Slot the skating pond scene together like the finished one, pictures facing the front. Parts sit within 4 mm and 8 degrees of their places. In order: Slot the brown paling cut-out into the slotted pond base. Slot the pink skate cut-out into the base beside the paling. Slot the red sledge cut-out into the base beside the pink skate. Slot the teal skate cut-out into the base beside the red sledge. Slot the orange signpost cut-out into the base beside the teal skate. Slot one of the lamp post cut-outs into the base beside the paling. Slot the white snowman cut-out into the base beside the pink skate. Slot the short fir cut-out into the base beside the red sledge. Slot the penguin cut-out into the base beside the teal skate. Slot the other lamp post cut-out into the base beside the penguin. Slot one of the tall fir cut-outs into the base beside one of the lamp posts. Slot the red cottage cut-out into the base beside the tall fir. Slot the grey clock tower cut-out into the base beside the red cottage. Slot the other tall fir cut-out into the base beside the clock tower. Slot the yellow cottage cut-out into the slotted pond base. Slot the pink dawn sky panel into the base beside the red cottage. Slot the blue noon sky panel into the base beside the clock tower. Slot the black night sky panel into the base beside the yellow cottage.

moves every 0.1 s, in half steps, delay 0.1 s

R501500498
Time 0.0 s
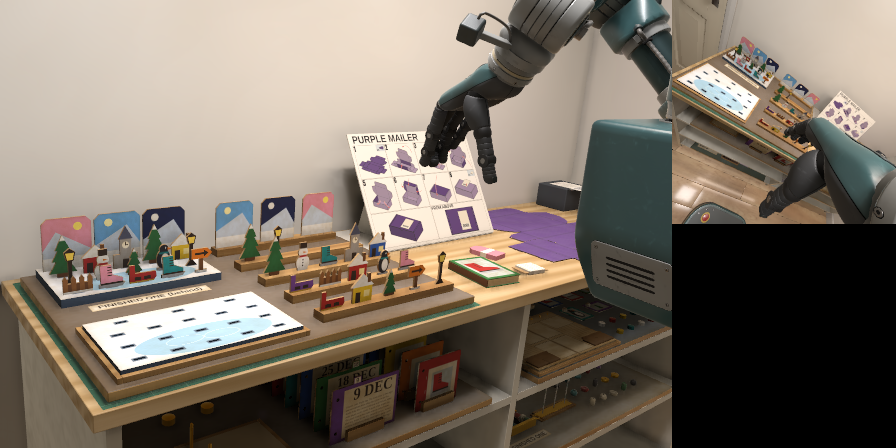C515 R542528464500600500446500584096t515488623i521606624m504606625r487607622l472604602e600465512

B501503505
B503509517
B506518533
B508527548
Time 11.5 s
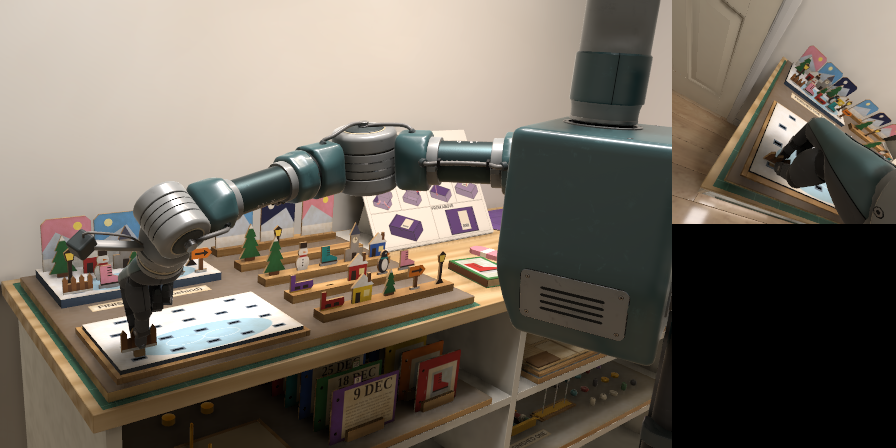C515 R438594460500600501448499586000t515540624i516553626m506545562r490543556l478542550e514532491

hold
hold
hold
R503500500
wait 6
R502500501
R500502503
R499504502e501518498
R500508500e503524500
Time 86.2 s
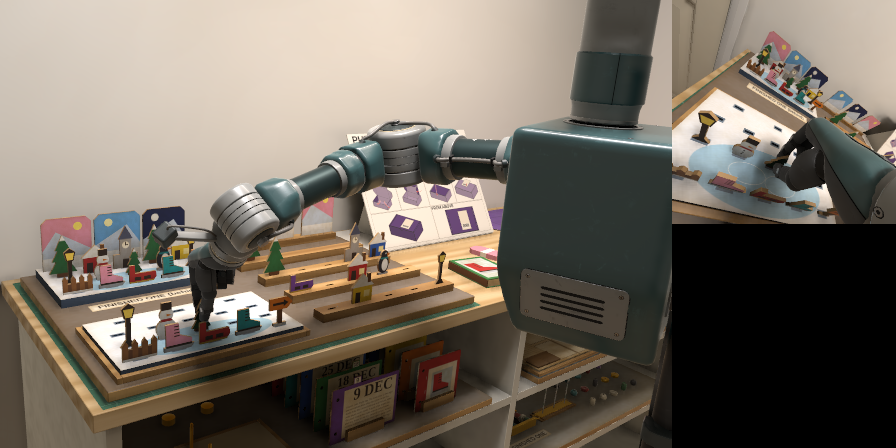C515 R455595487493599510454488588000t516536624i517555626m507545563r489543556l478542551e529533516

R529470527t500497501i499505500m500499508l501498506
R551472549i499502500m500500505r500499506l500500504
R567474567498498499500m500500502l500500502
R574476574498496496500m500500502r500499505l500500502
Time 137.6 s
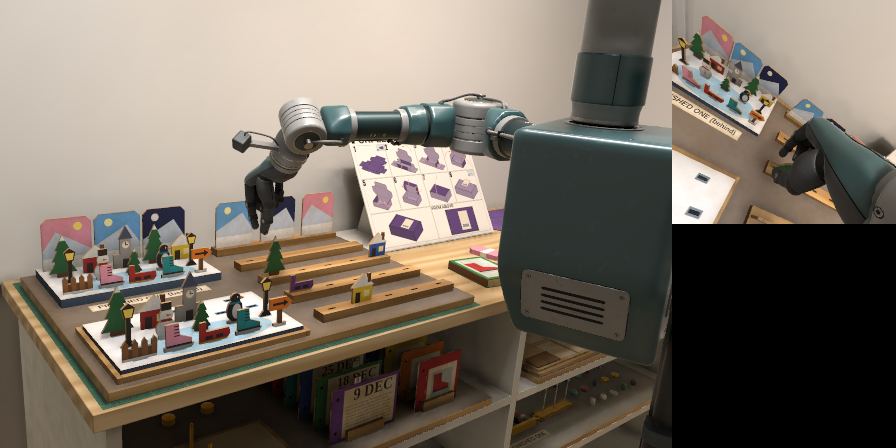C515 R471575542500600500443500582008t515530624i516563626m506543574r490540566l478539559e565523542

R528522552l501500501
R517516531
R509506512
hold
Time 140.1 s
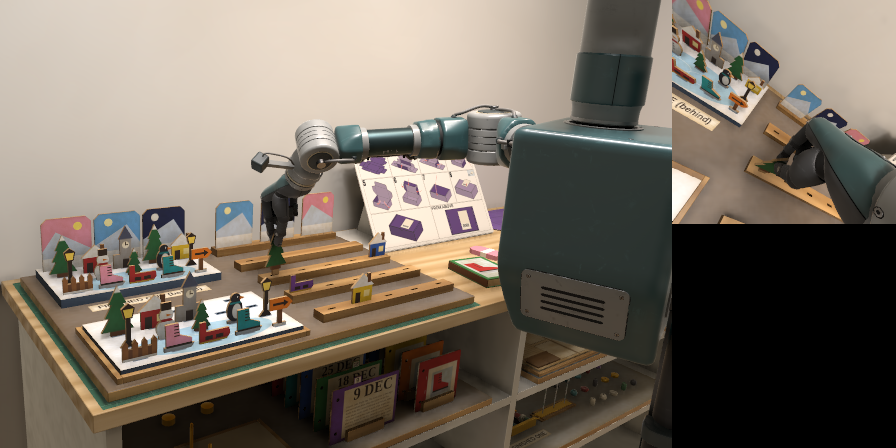C515 R476583553501600501443500582000t515538624i517552625m506543570r490540562l479540556e573528544

R477468437
R468484413498502499500m500500497r500501497l500500498
R464496399498504499500
R463504396500506500500t502511496m500500497r500501498l500501498
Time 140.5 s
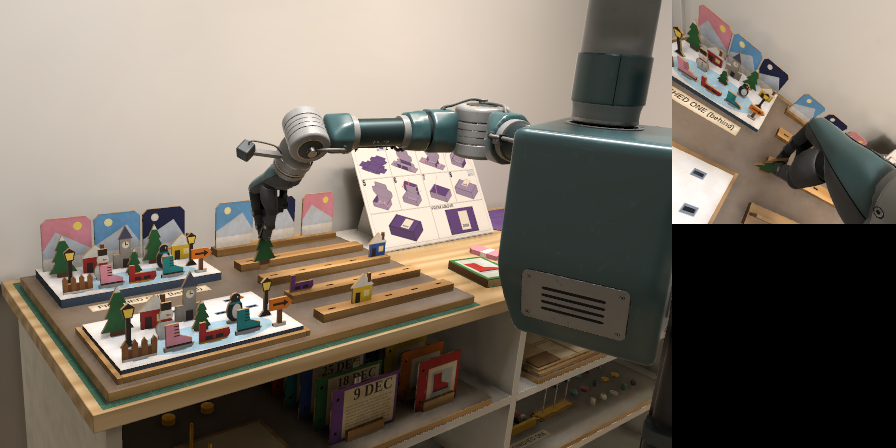C515 R471577538501600500444500583000t515538624i517552625m506543566r490540559l479540553e567525543

R465512398500506500500
R465514401498504499500m500501498r500501498
R466516406
R470516414m500501499r499501499l500501499
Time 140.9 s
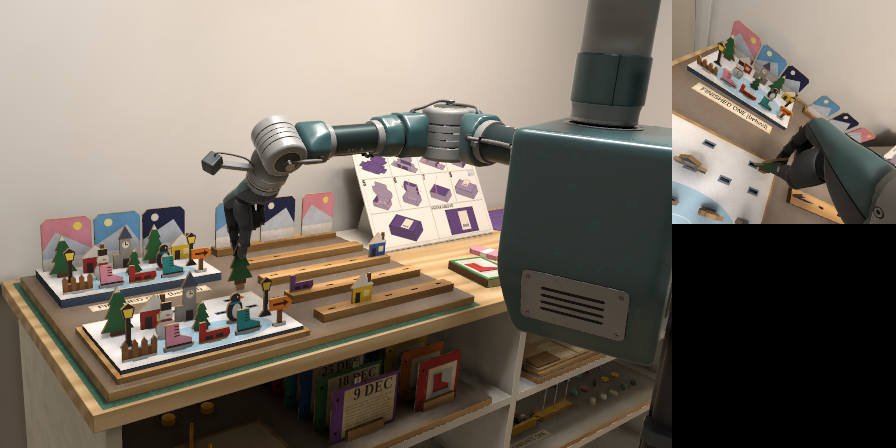C515 R463580517501600500447501585000t515538624i517552625m506544564r490541557l478541552e552526536

R479512436
R488506460
R496502482
hold
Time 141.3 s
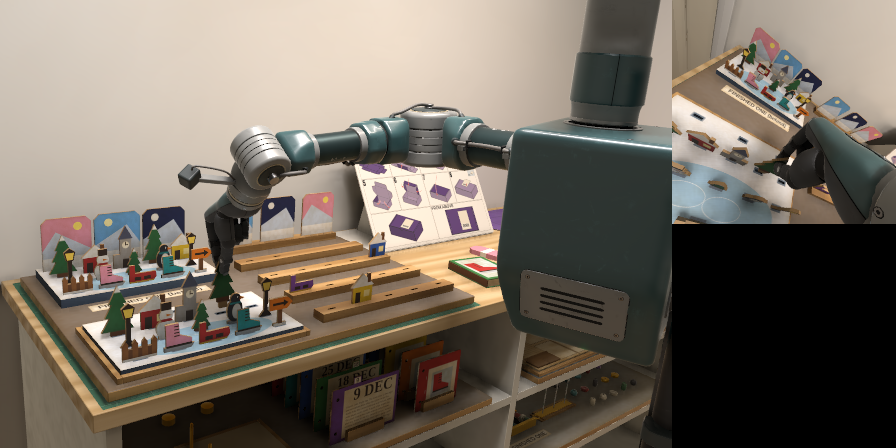C515 R459582505501600500447501585000t515538624i517552625m506545563r490542556l478542551e542528529

hold
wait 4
R500502497500502500500
R498506499
R498510499500502500500
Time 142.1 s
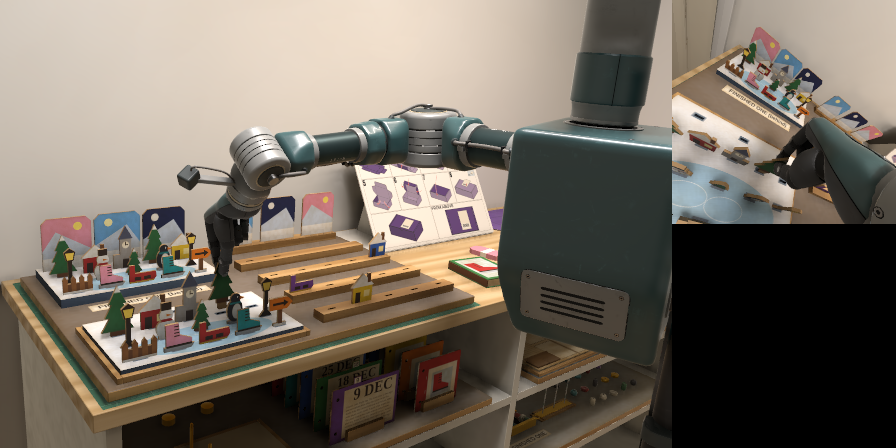C515 R458583505501600500448501585000t515538624i517552625m506545563r490542556l478542551e542528529

R500510497
R501510498
R501510498
R501508498
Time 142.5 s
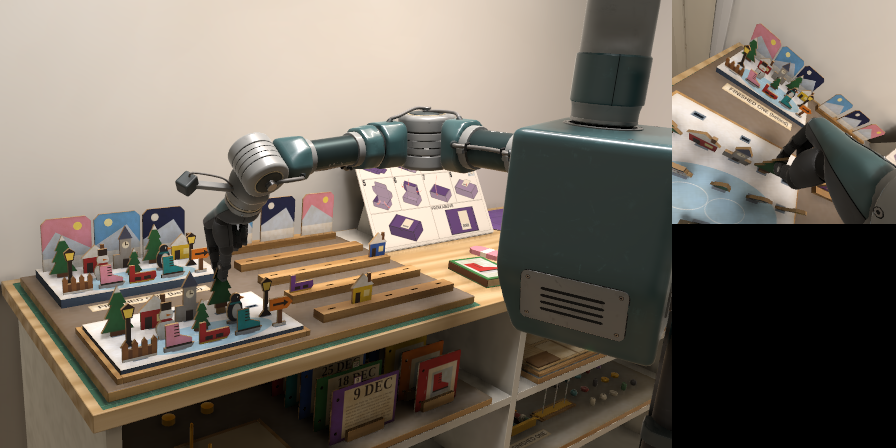C515 R458585505501600499448501585000t515538624i517552625m506545563r490542556l478542551e541529529

hold
hold
hold
R501500496503502502500
R503504492506502505500
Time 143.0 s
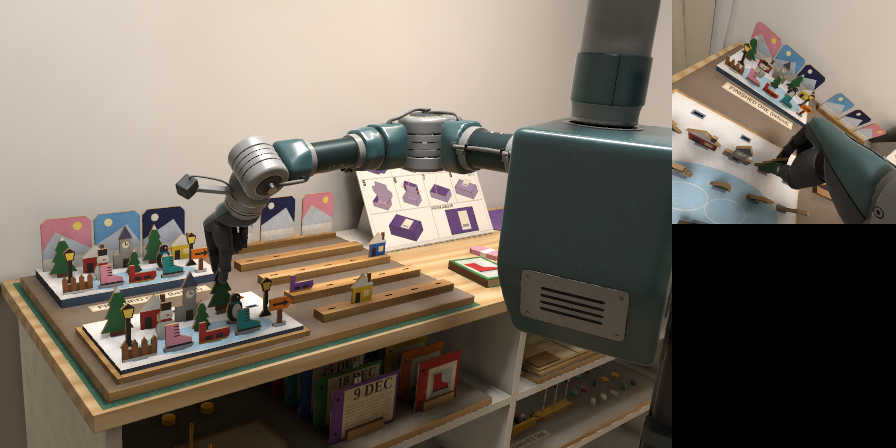C515 R458586505501600499448501586000t515538624i517552625m506545563r490542556l478542551e541529529

R507508490508500506500
R506510492506498505500
R504510495505500504500
hold
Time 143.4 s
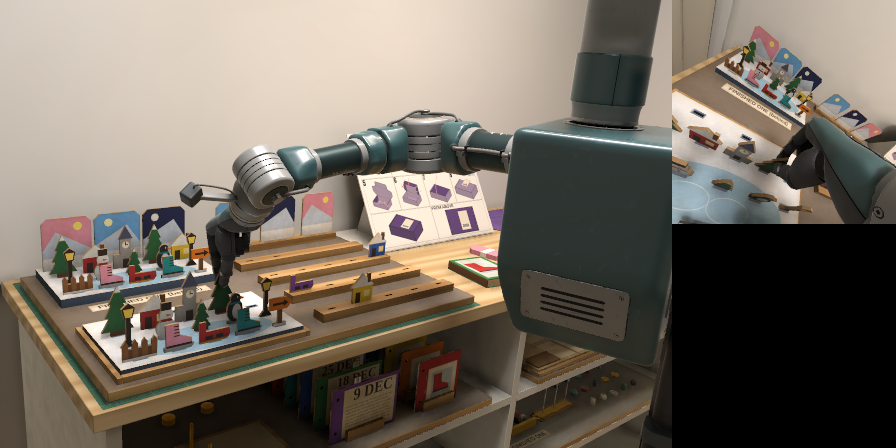C515 R459587504497600504448495586000t515539624i517552625m506545563r490542556l478542551e541530529

R501504496
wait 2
Rt502507498i501493498r500501500
R502502497t500502499i500498499
R502500497t500499500i500501500r500499500
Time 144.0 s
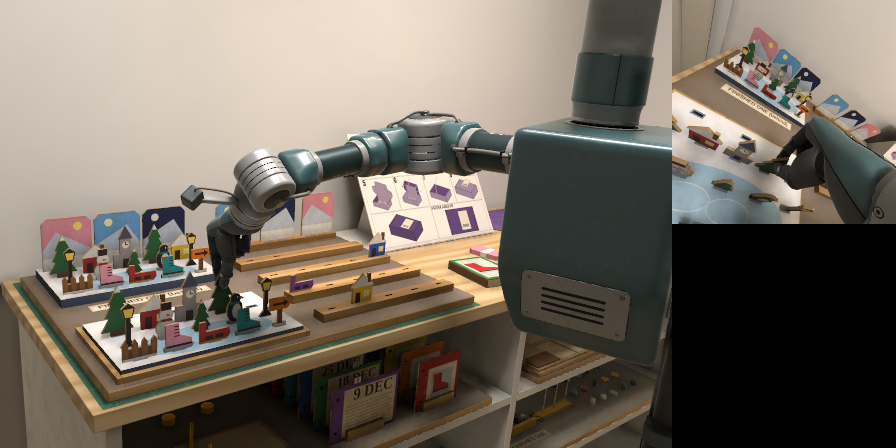C515 R459588504496600505449494586000t515539624i517553626m506545563r490542556l478542551e541530528

Rt500498500r500499500
R500498497t500498500i500502500
R500494497t500498500i500502500
R502480497t500494500i499508500m500500502r500500502l500499501
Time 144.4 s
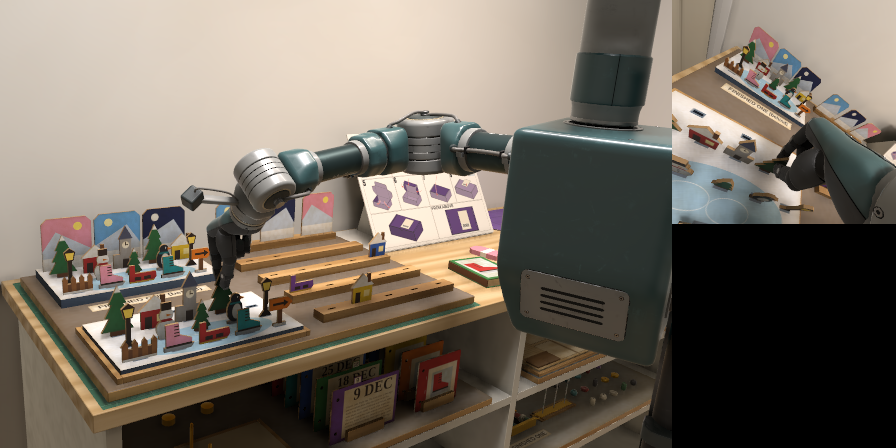C515 R459588504497600505449494586000t515536624i517554626m506545563r490541556l478542551e541530528

R506466499i499508500r500500504l500499504
R519446505t500497500m500499507r500499503l500499503
R539436512501498498500m500499504r500499506l501499505
R567446521
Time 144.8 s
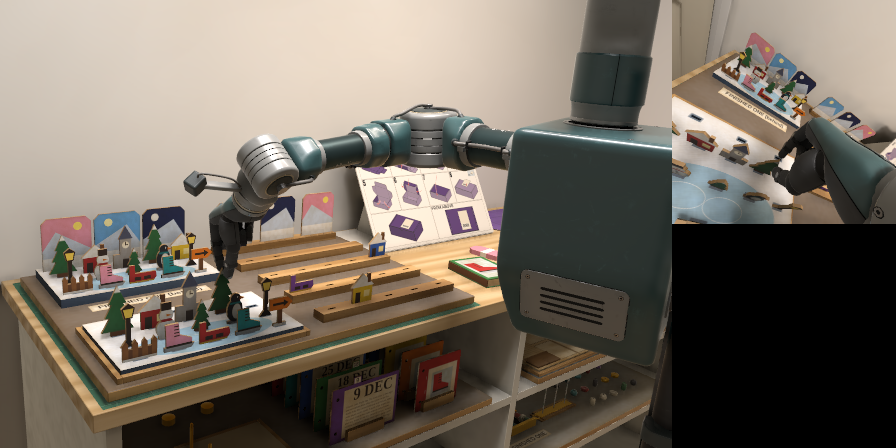C515 R461581505497600505449494586007t515531624i516562626m506544566r490541559l478540554e543527530

R588470530497496498500m500499504r500500504l500500503
R597494534495496496500r500500502l500500502
R599508535497496498500r500500502
R599520532498496496500m500501502
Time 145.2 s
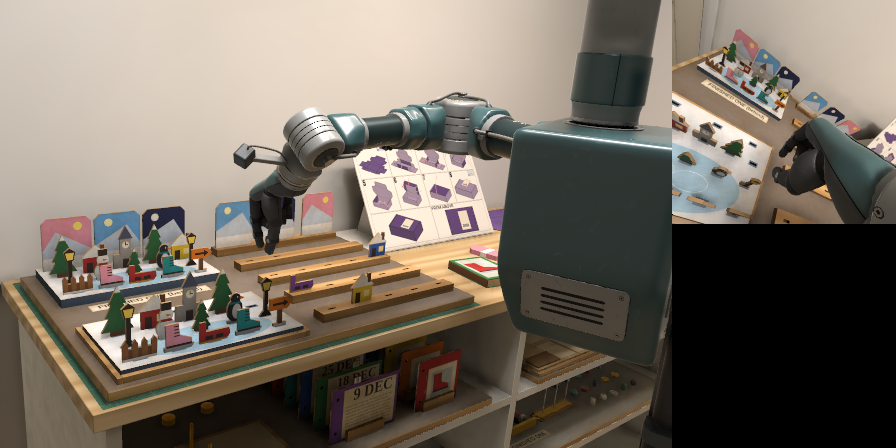C515 R478573511498600503447496584007t515531624i516563626m506542572r490540564l478540558e559523539

R597526531498496496500l501500501
R594530532498496496500
R593532530497498498500
R588532530m500500501l500499501
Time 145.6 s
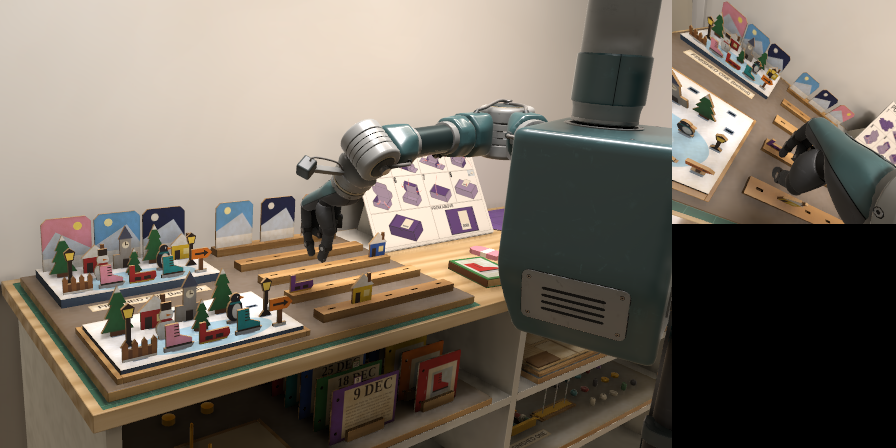C515 R500579519500600502444498583007t515531624i516563626m506543574r490540566l479540559e582525546

R581528526
R558520516
R536510509
R515504504
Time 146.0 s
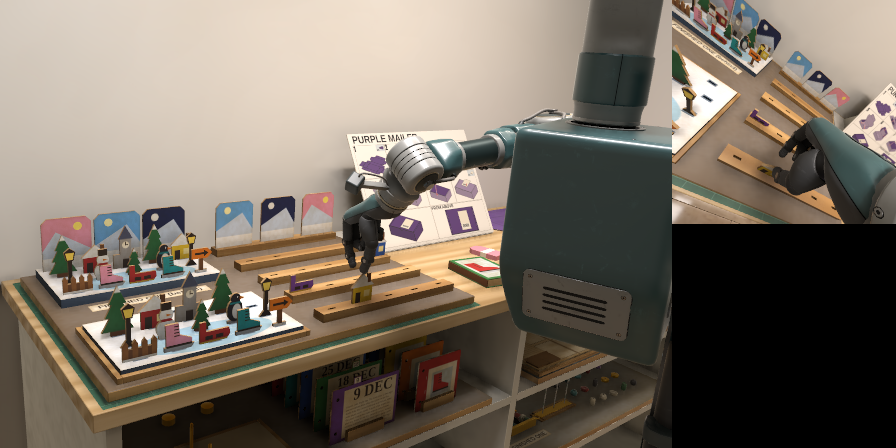C515 R517585525500600501444499583007t515531624i516563626m506543574r490540566l478539560e602528547

hold
hold
hold
hold
R500512497500498500500
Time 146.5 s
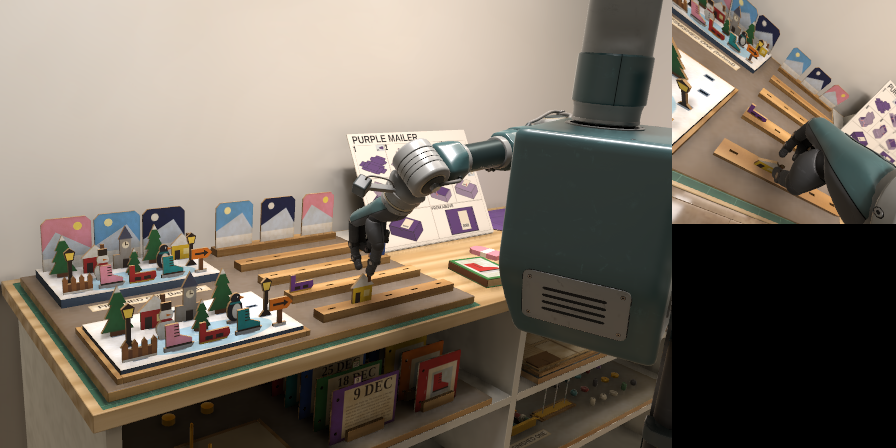C515 R518586526500600501444500583007t515531624i516563626m506543574r490540566l478539560e604528546

R500524497t500502500i500497500
R500526497t500504500i500494500
R500520497
R501514498t500504501i500494500
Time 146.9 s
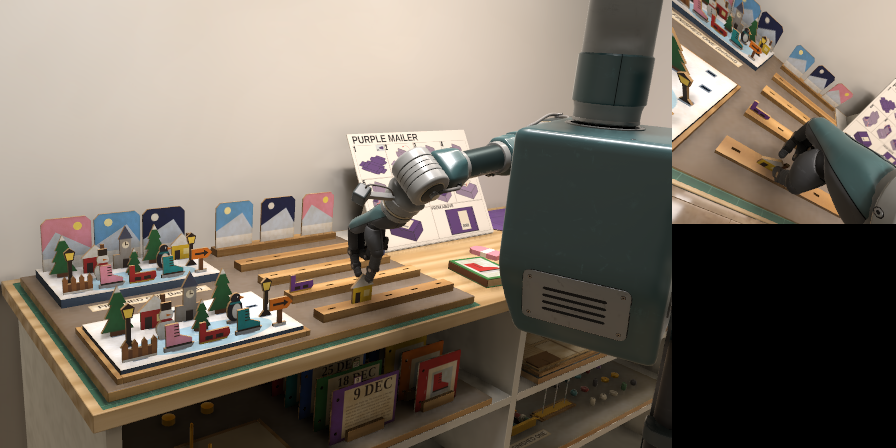C515 R518590526500600500443500582004t515533624i516560626m506543574r490540566l478539560e604530546

R501508498500500500500t500503500i501494500
Rt500504500i501494499
R501502496t500505500i501495499
R501502496t500502499
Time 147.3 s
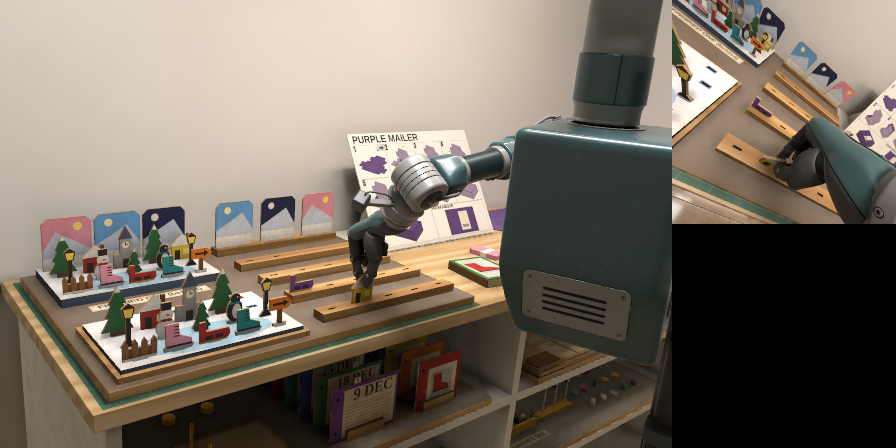C515 R518592526500600500443500582000t515537625i516554626m506543574r490540566l478539560e604530546

R500502497t501506498i501493498m500500498r500500499l501501498
Rt502510496i502488496m500500497r500500497
R500496497t502512496m500500497l501500497
R501484496t502512496i502488496m500500497r500500497l501500497
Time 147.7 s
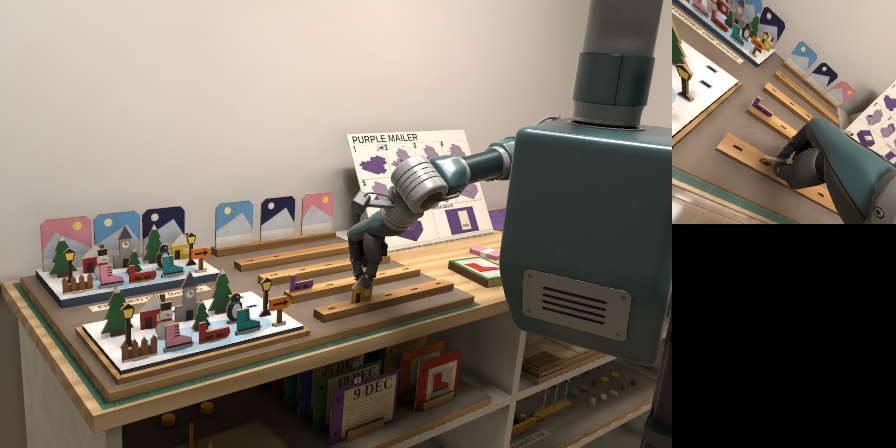C515 R518592526500600500443500582000t515538624i517552626m506543573r490540565l479539559e604531546

R498470496t501512496m500500497r500500497
R489458494m500500497r500500497l500500498
R474456491m500500497r500500497l500500498
R442468484501502498500
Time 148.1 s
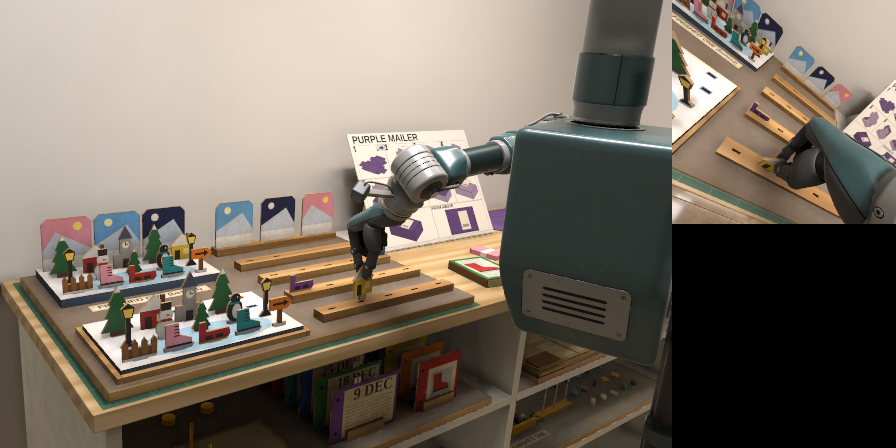C515 R517587525500600500443500582000t515538624i517551626m506543569r490540561l479539555e603529546

R414482477501504498500t502512496m500500497r500501497l500501498
R402496473500504500500e391496495
R401506472500506500500m500500497l500501498e391494488
R401510472500506500500e393502479
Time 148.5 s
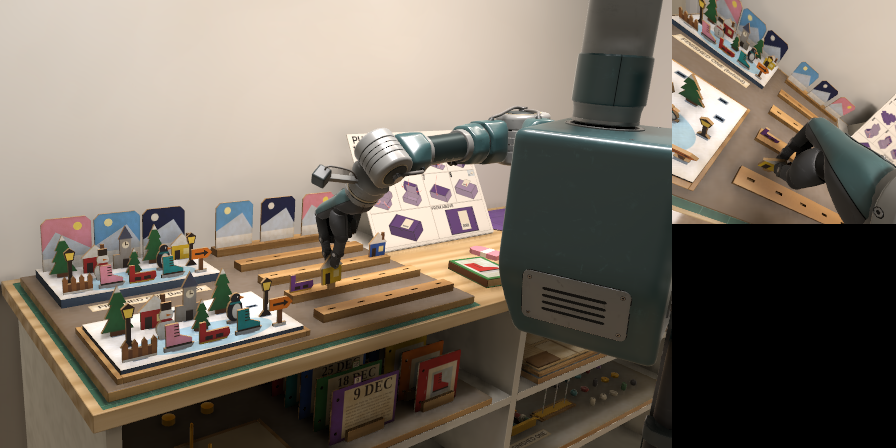C515 R501583521501600500445500583000t515538624i517551626m506544566r490541558l478540553e584527546

R403512472500506500500m500501498r500501499l500501499
R409514474
R418514475
R441512482t503512496m500501499r499501499l500501499
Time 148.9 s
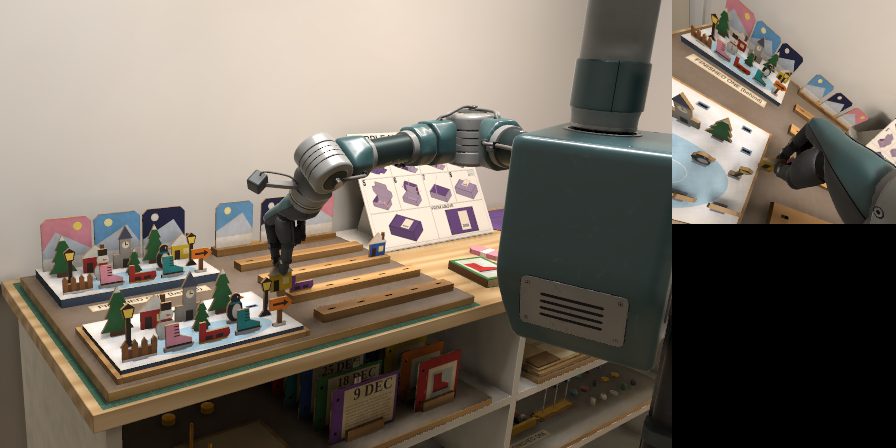C515 R479585516502600500448501586000t515538624i517551626m506544563r490542557l478541552e561528540

R466508489
R486504495
hold
hold
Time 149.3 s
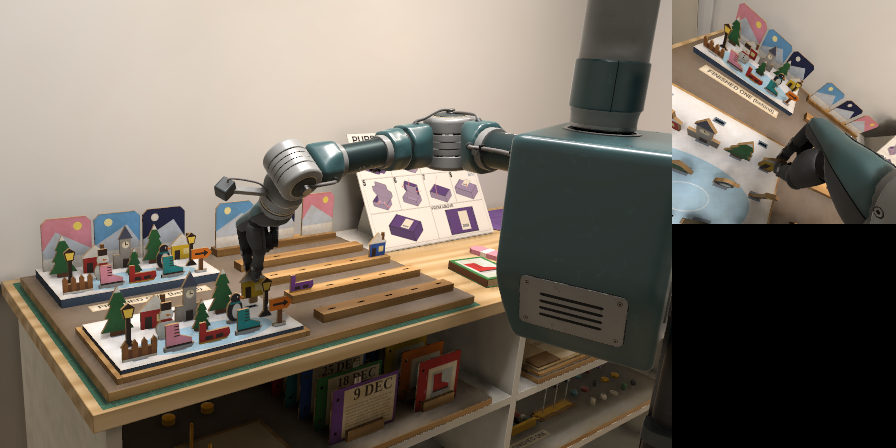C515 R470587513502600500448501586000t515538624i517551626m506545562r490542556l478542551e553530536

hold
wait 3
R501500498500502503500
R500504500499506504500
R500508500498506503500
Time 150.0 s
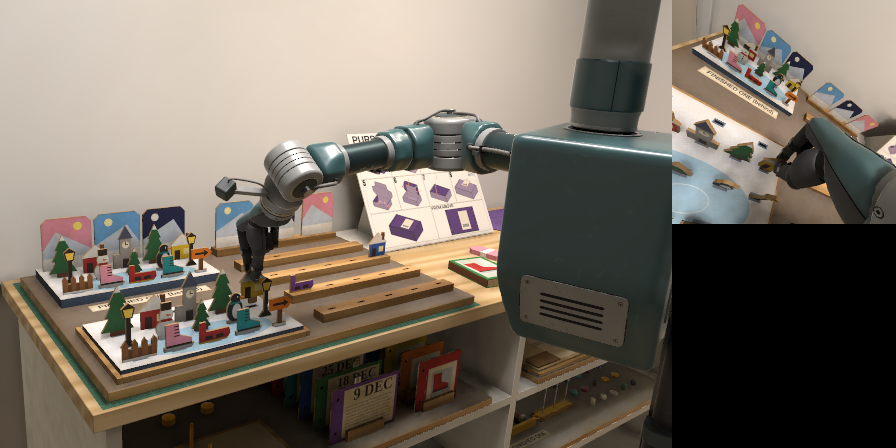C515 R470588514500600500449500586000t515538624i517551626m506545562r490542556l478542551e553530537

R500510500
R501510498502502501500
R504508495503500502500
R503508492505500504500
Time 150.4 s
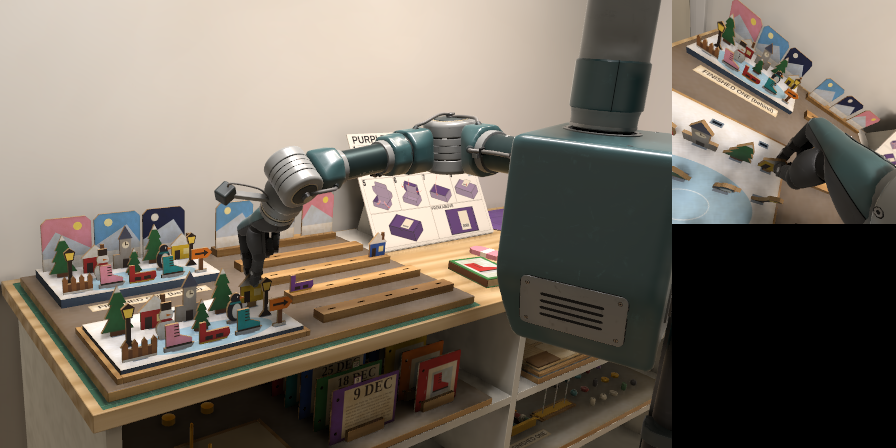C515 R470590514498600500451499587000t515538624i517551626m506545562r490542556l478542551e554531537

R503510492506500505500
R502510494505500504500
R502512497
R502510497503500500500
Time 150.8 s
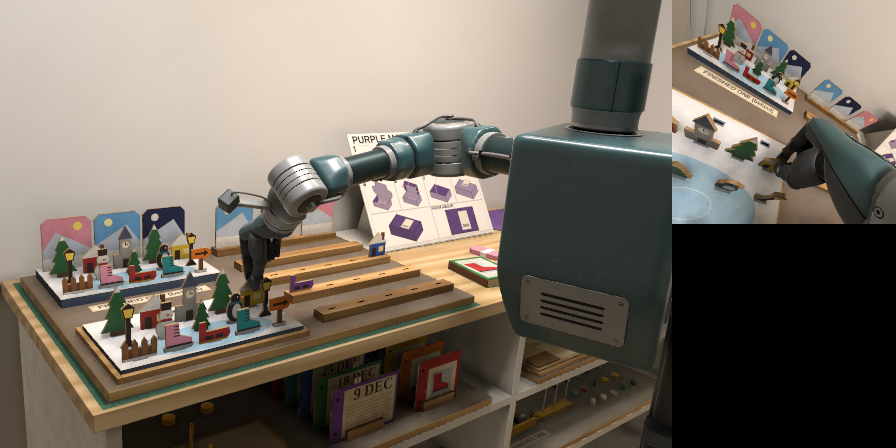C515 R470592513496600503451495587000t515538624i517551626m506545562r490542556l478542551e553532537

hold
hold
R501504498
hold
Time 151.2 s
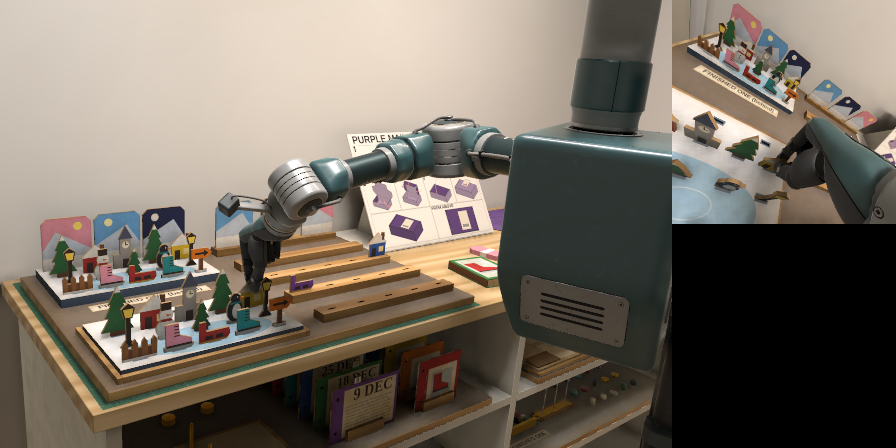C515 R470592513495600504451494587000t515538624i517551626m506545562r490542556l478542551e553533536

Rt502506498i501495498
Rt500501500i500501500
R502502497t500499500
R502500497t500499500i499503501
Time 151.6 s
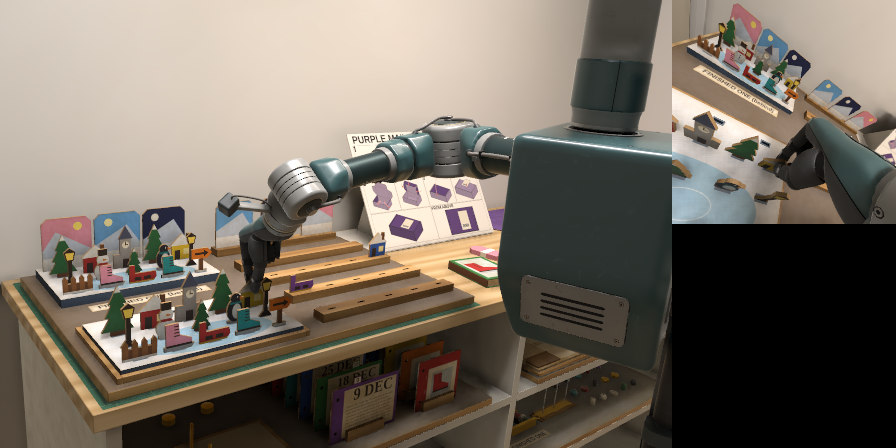C515 R470592513495600504451494587000t515536625i517551625m506545562r490542556l478542551e553533536

Rt500499500i499504501
R501498498t500499499i499505500
R501488498t501493499i499512499m500499504r500500503l501498502
R500474500t500493500m500498507r500499504l500499502
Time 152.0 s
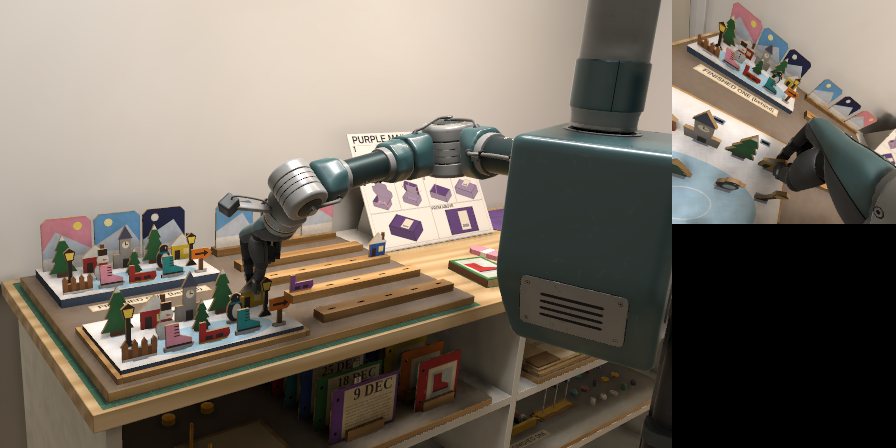C515 R471592513496600504451494587000t515534624i517553626m506545562r490542556l478542551e553533536

R505460514t500496500i499508499m500499508r500498507l500499504
R512446540t500501500l500499503
R521442564500498500500m500501503r500500504l501498505
R525448582m500500502r500500502l501499504
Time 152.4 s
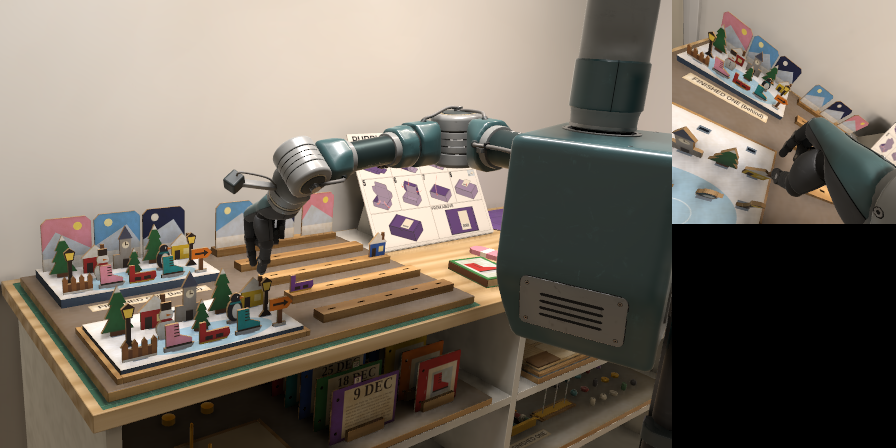C515 R472583519496600504451494587009t515530624i515563626m507544571r490540563l478540555e557529538

R526460591500498500500m500500502r500500502l501499503
R527466593m500500502
R528472595503498500500r500500501l500500501
R529476597503496500500m500500502
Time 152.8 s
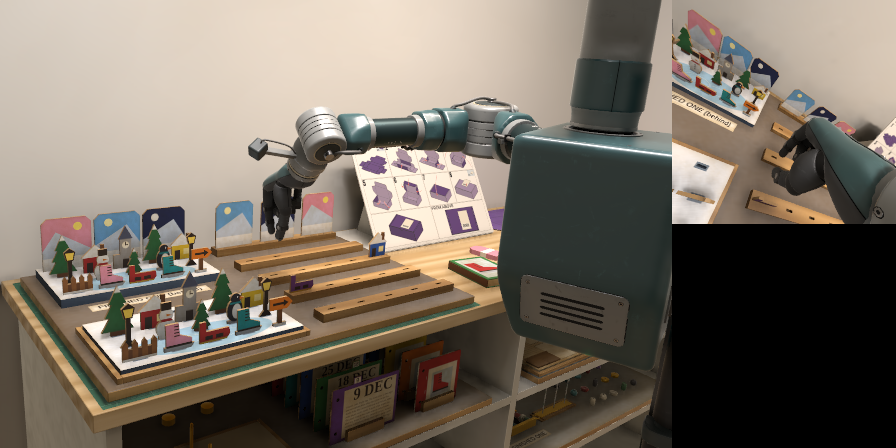C515 R478574540496600504450495586008t515531624i515563626m507544573r490540565l479539559e571524544

R529482597r500500501
R530486599502496501500
R530488599503496500500
R529490597503496500500
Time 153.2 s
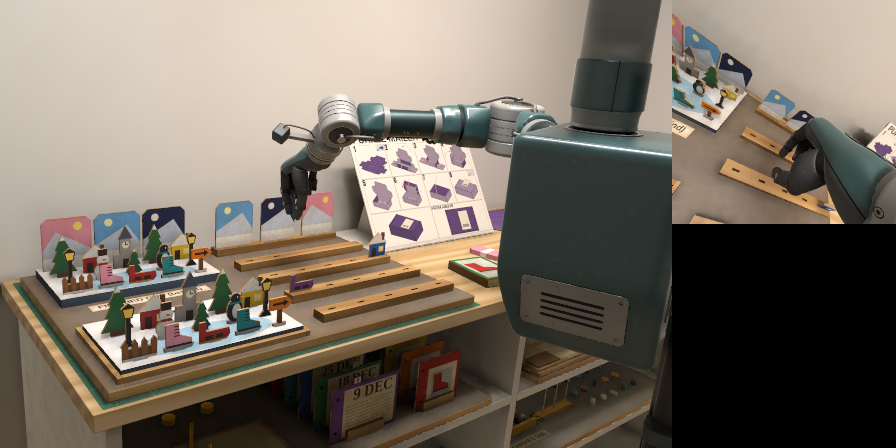C515 R485571562496600505447494585008t515531624i515563626m507544575r490540566l478539559e583524546

R529492597
R530496599502498501500
R530498599e517498501
R529500597503498500500
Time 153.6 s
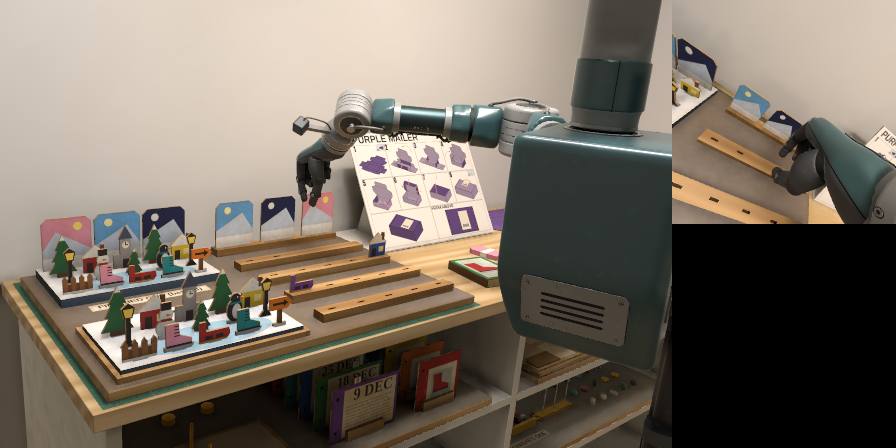C515 R491570585496600505445494583008t515531624i515563626m507544575r490540566l478539559e589524547

R529500597503498500500
R530502599
R530502596
R526502588
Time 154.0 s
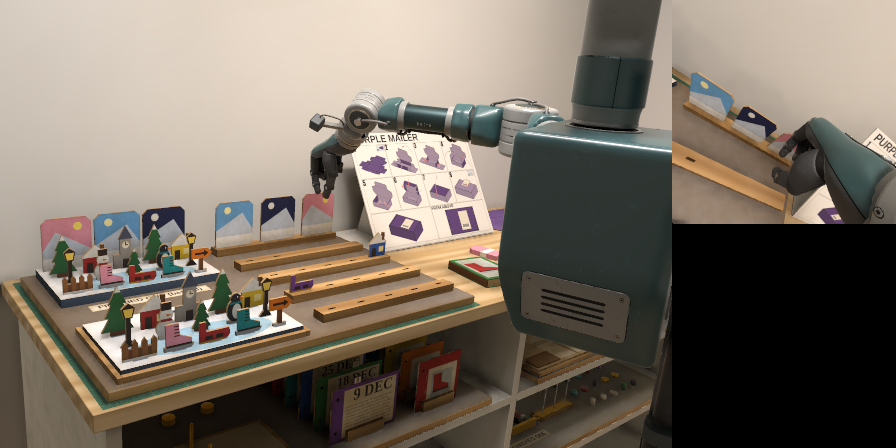C515 R498570607496600505444494583008t515531624i515563626m507544575r490540566l478539559e589525547

R521502571
R515500547
R509498522
R504498505
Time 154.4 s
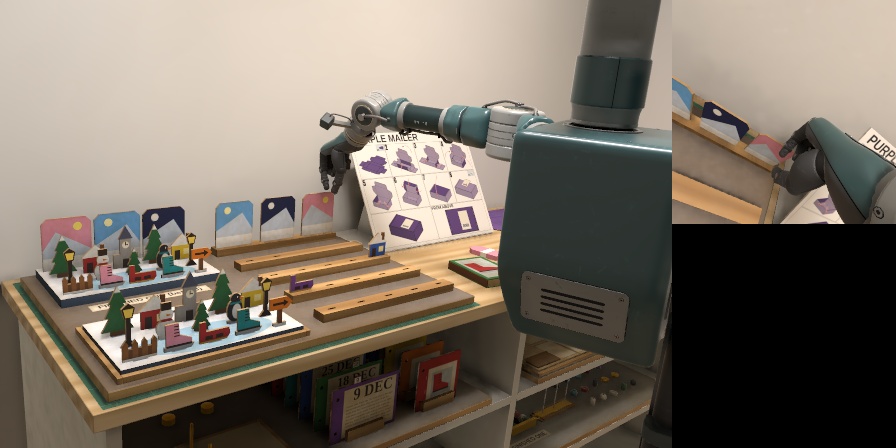C515 R501571621496600505444493583008t515531624i515563626m507544575r490540566l478539559e583526546

hold
hold
B501499500
B507498500
B517495500
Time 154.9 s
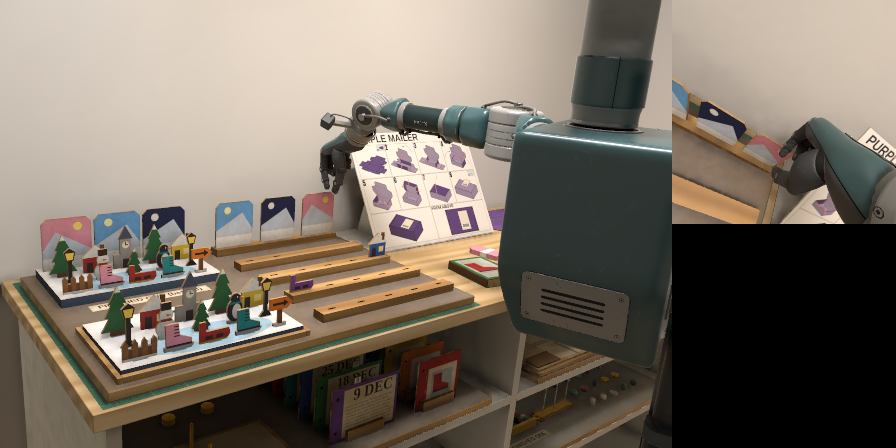C515 R502571622496600506444493583008t515531624i515563626m507544575r490540566l478539559e583526546

B526493500
B525494500
B516496500
hold
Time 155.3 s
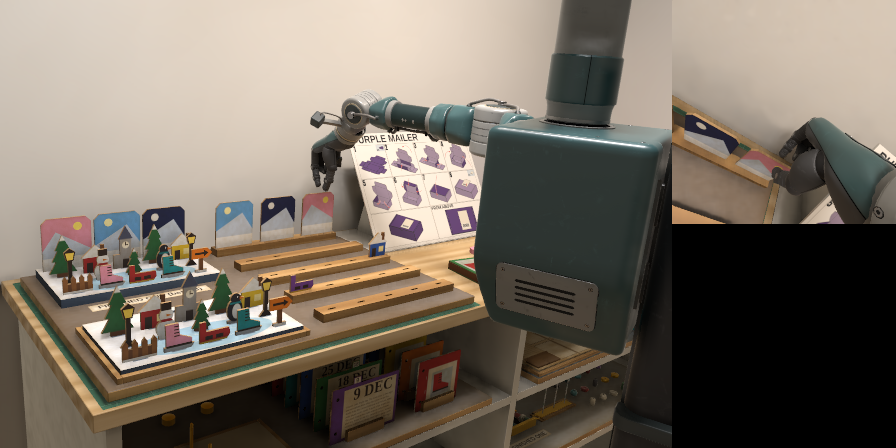C515 R495572629496600506444493583008t515531624i515563626m507544575r490540566l478539559e576526553

hold
hold
hold
hold
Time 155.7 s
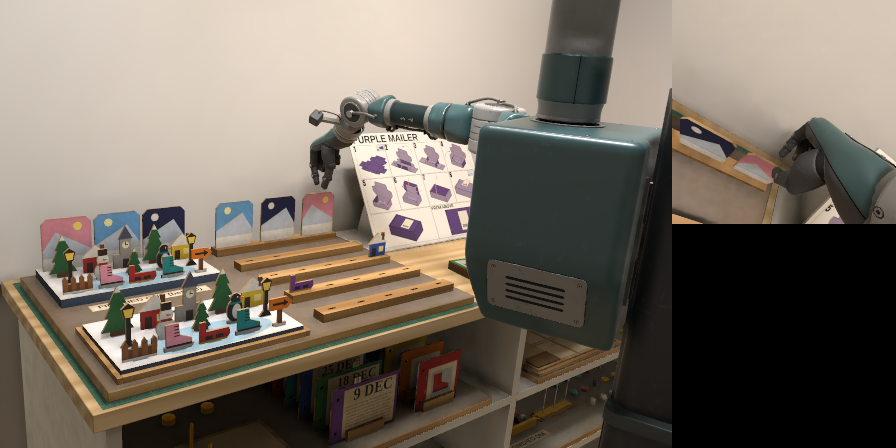C515 R496570629496600506445493583008t515531624i515563626m507544575r490540566l478539559e577526554

hold
hold
hold
R500518497
